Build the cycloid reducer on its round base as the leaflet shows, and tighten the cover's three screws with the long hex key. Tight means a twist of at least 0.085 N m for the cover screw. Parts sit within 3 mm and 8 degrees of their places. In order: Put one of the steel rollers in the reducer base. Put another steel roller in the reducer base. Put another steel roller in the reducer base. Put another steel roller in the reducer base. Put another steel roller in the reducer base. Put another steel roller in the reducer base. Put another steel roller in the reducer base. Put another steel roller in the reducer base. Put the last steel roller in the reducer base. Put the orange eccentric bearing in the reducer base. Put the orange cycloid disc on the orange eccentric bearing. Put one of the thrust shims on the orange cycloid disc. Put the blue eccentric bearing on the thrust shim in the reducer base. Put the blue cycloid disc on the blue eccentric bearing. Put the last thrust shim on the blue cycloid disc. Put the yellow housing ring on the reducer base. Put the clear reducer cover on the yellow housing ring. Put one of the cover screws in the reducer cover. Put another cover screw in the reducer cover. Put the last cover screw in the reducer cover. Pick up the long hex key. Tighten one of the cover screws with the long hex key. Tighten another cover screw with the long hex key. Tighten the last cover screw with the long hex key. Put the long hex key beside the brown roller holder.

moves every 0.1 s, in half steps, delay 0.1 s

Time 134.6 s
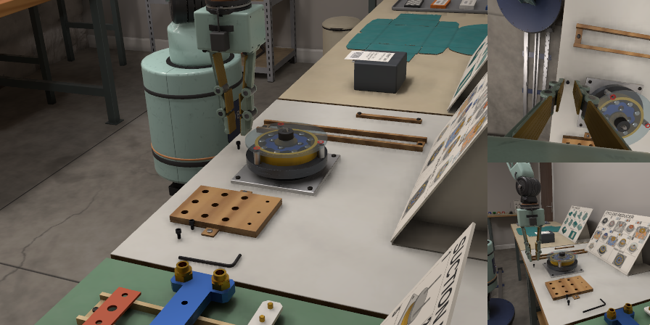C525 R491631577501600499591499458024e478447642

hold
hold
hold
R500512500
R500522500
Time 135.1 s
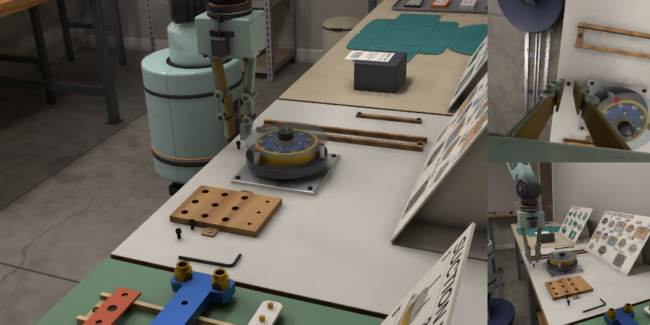C525 R491633577500600499591500458024e479448639

R501526499
R501520499500502500476
R500512500
hold
hold
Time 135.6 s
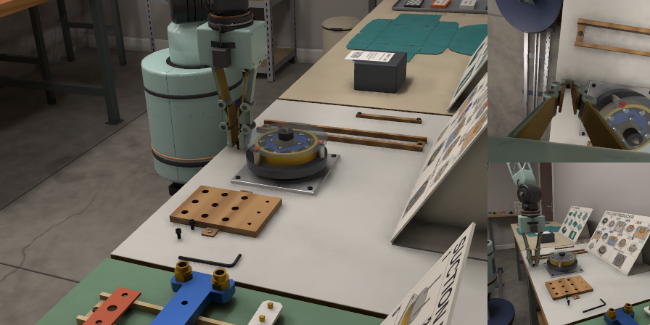C525 R491638577500600500591500458009e480451635

hold
hold
R500498500
R500490500
R501478499500498500500
R506456497500492500500
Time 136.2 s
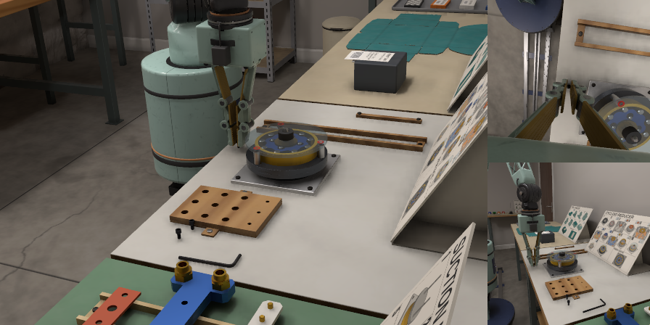C525 R491636577500600500591500458008e479450636

R513438493501486499500
R534426485503474500500
R556432473503462500500
R575446464501452501500
R584466458500448500500
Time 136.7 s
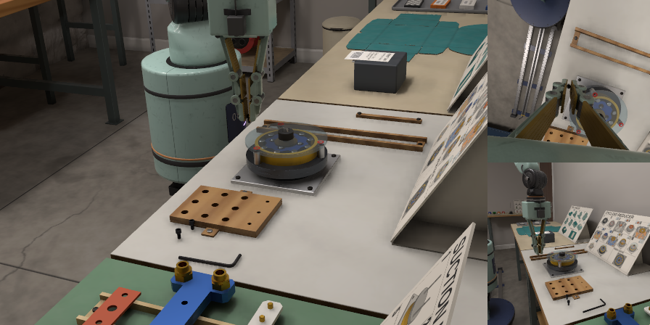C525 R499620573499600500598501479008e480445646

R577490462500450497500
R557506472501458496500
R531510485500474494500
R511508494498490496500
hold
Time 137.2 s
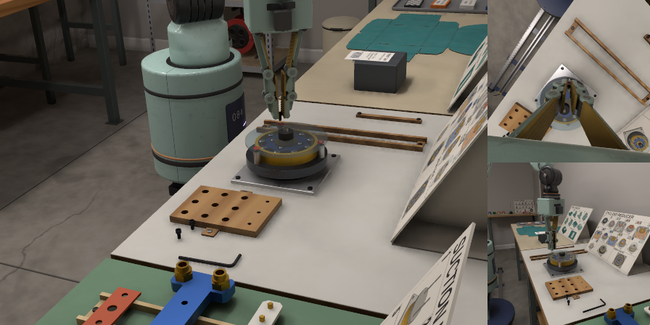C525 R513618566499600501599501513008e488448642

hold
hold
hold
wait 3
R500504500
R500506500500498500500
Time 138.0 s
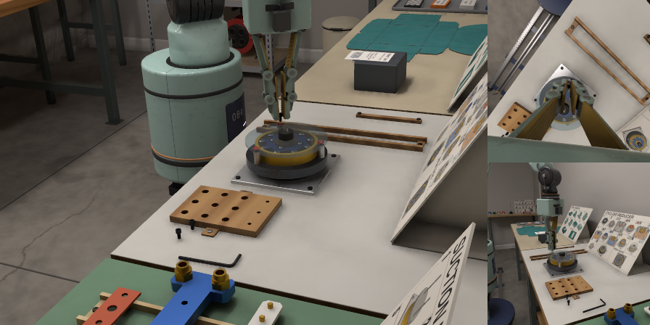C525 R513619566500600500599500513008e488448642

R500510500
R500510500
R500512500
R500512500
hold
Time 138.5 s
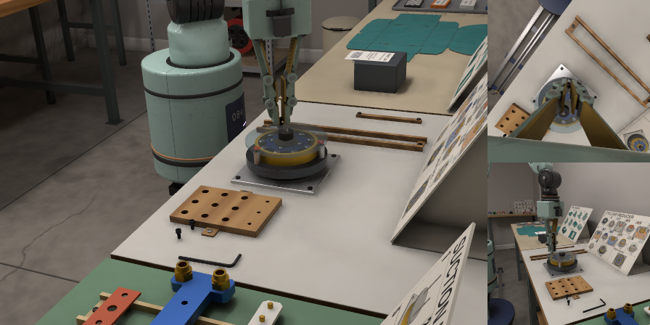C525 R513621566500600500599500514008e488449641

R500504500500506500500
R501500499500534500500
R501500499500564500500
R501500499500582500500
R501500499500584500500
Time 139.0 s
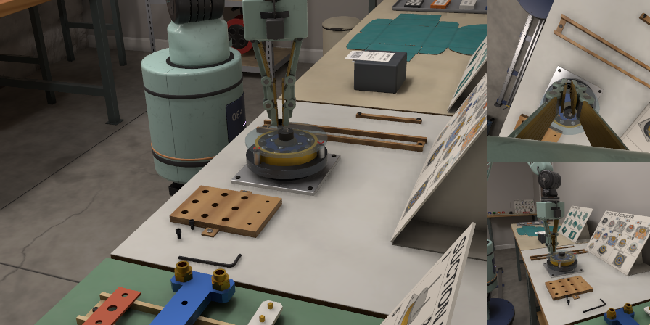C525 R513622566500600500599500484008e488449640

R500500500499584501500
R500500500499586501500
R501500499500584500500
R500500500501582499500
R500500500500584500500
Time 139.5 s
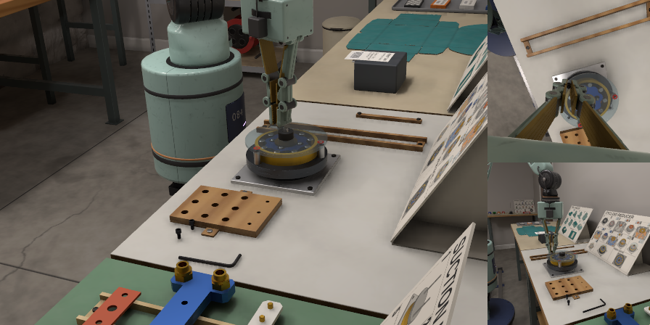C525 R513622566500600500560500420008e489449640

R500500500499586501500
R500500500500584500500
R500500500500582497500
R500500500500582497500
R500500500499582501500
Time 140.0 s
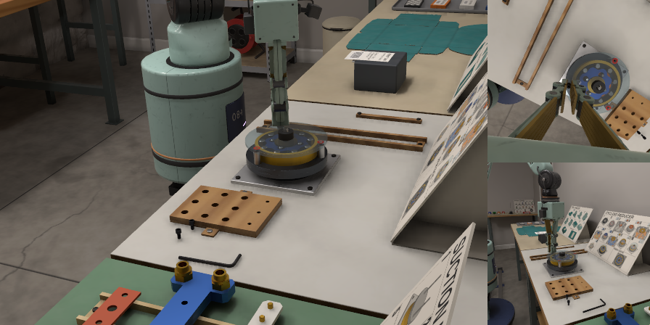C525 R513622566501600500489500401008e488449640

R500500500500584503500
R500500500500584500500
R500500500500584497500
R500500500500584497500
R500500500501584501500
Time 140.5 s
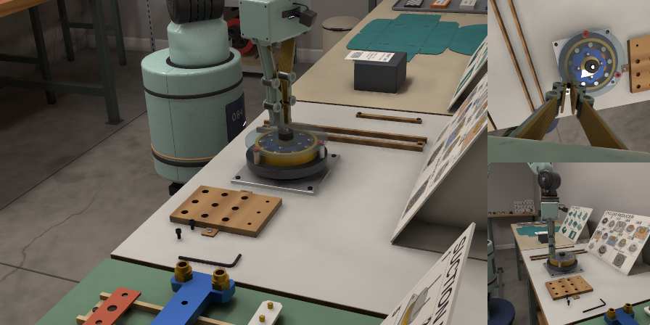C525 R513622566501600500424500436008e488449640

R500500500501584501500
R500500500500584500500
R500500500499584499500
R500500500500584500500
R500500500500584500500
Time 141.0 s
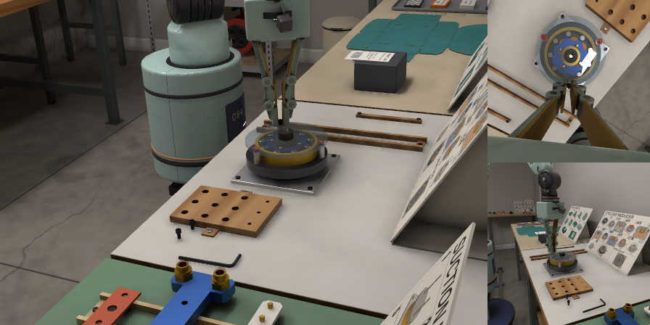C525 R513622566500600500400500506008e489449640

R500500500500584500500
R500500500499582499500
R500500500501584499500
R500500500500584500500
R500500500500584500500
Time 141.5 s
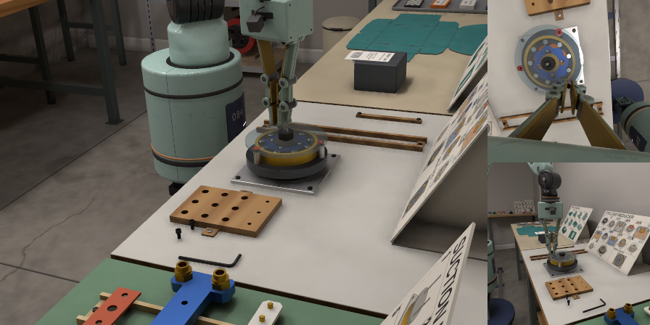C525 R513622566500600500432500573008e489449640

R500500500500584500500
R500500500501584499500
R500500500500584500500
R500500500499584501500
R501500499499584501500
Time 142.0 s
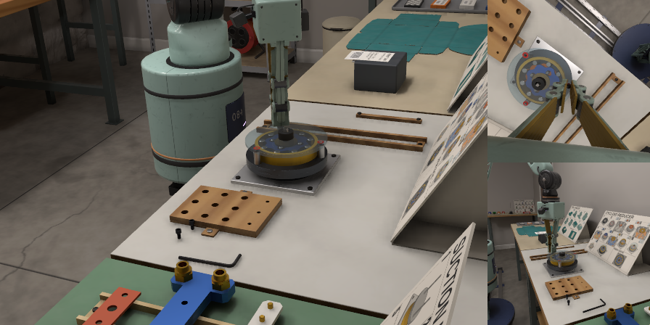C525 R513622566500600500501500600008e488449640

R501500499499584499500
R500500500500582497500
R500500500499584499500
R501500499500584500500
R501500499500578500500
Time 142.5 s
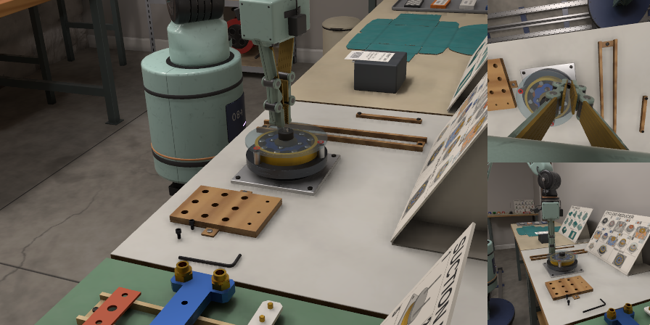C525 R513622566500600500570500572008e488449640

R501500499500550500500
hold
R501500499500502500500
hold
R501500499500502500515
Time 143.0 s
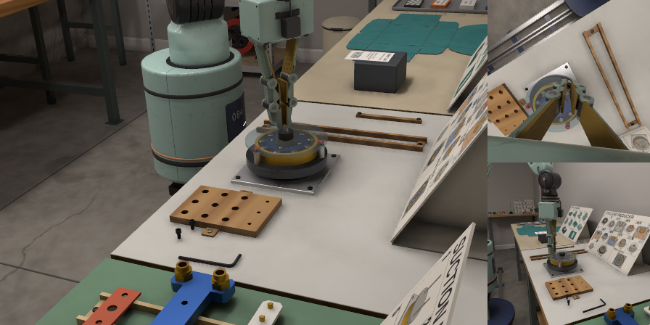C525 R513622566500600500588500548008e489449640

R501500499500500500507
hold
hold
R500498500
R500486500
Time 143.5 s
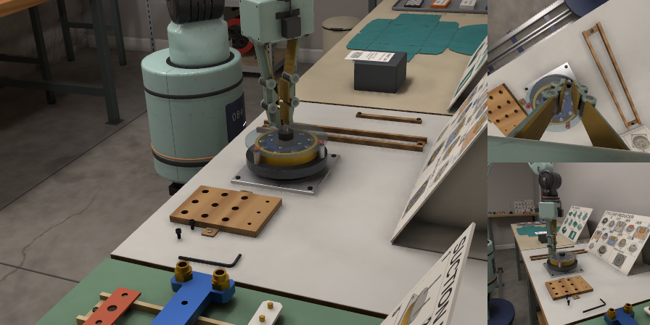C525 R513622566500600500588500547016e489449640

R497470497500496500508
R488462481500470500500
R475466460500444500500
R463478437500430500500
R453486425500428500500
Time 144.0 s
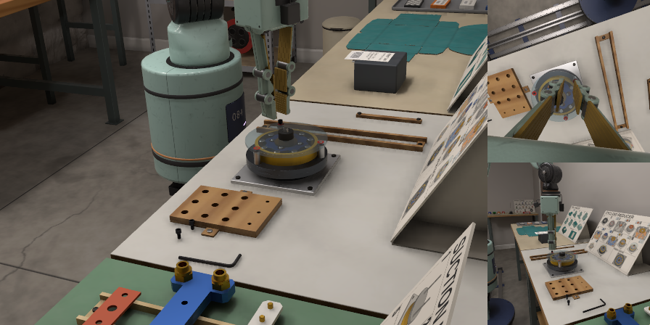C525 R510615560500600500573500569024e486448642

R448492415500428500500
R445496410499428501500
R442502407499430501500
R441506405499430501500
R441508405499430501500
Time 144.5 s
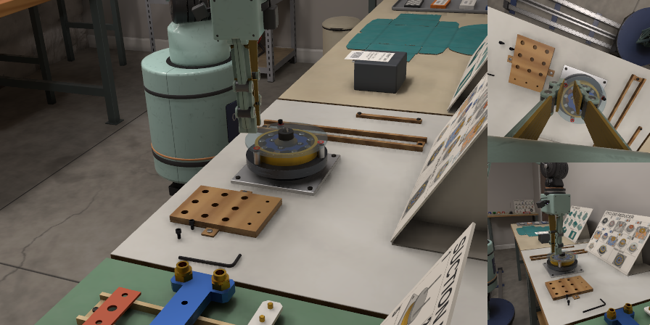C525 R496613538501600501516498599024e480454630

R442512407496430502500
R442516407496430502500
R444522408496430502500
R445528407496428502500
R445536410496428502500
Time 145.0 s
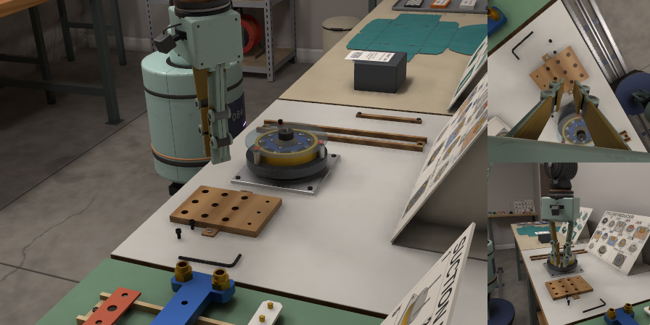C525 R481617514501600502454498589024e473466613

R448548415494426500500
R455558425494428500500
R467562447494440500500
R482556469496458502500
R494534489494478503500
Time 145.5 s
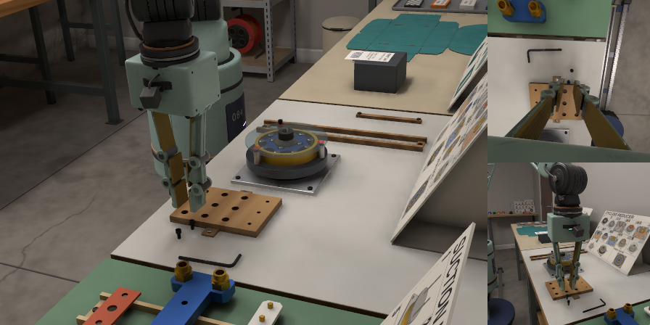C525 R470630496501600502412500547024e467482595

R499514499
hold
hold
R501512499
R503522497
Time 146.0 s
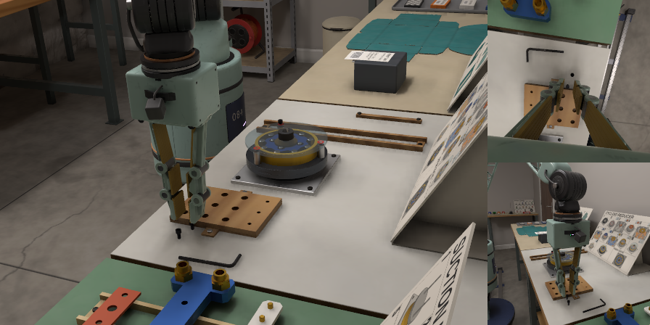C525 R469633496500600500409500542024e467483594

R503528497
R501520499499500499476
R500510500
hold
hold
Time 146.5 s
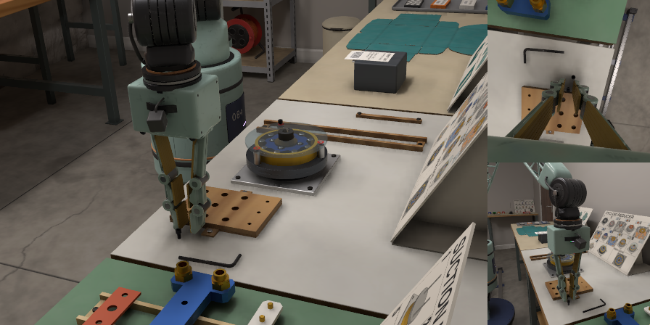C525 R470638495500600500409500542013e467486592

hold
hold
R500498500
R500482500
R501462501500494500500
R509442508500466500500
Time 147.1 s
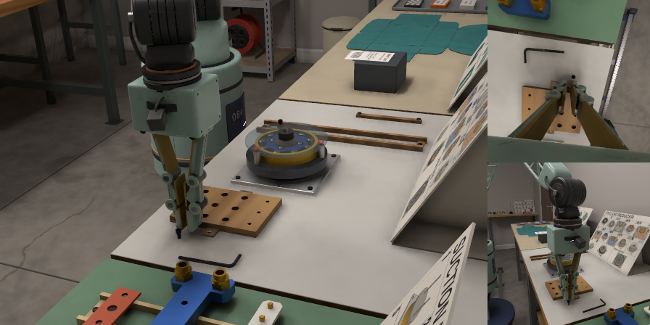C525 R470637495500600500409500542008e467485593

R519438515501436501500
R532446525501420501500
R542456531501414501500
R548466540503412500500
R551470542503412500500
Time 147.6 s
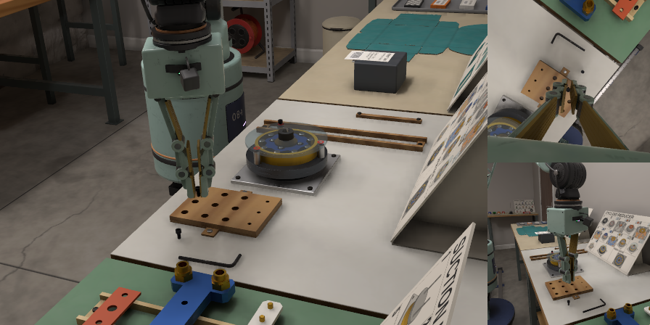C525 R476623500500600499401500489008e470476601

R555478544503412500500
R555480544503412500500
R556484545503414500500
R558486546503414500500
R558488546501412499500
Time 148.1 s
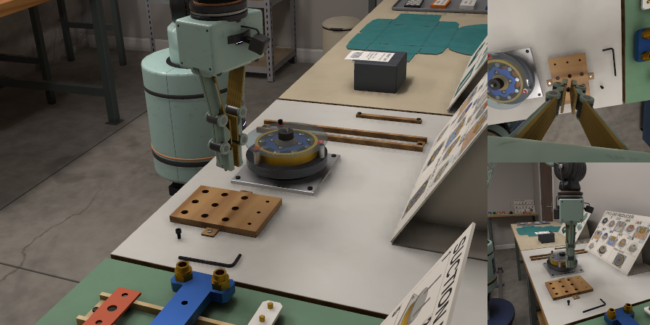C525 R489617511499600499438499421008e477468610

R558490546501412499500
R559490548503412497500
R559494548503412500500
R559498548503412500500
R558498546503414500500
